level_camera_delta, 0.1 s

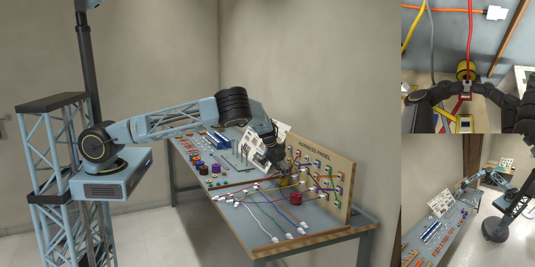R 396 645 1397, 37 91 19, -37 -4 93, 11, tips 0 -20 157, 30 126 156, 0 14 160, -30 126 156. Base. Camera 719, -1 29 96, 100 4 0

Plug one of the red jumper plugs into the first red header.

R505501502500500500489t500511494i500500500m500481489r500500500 B500500500
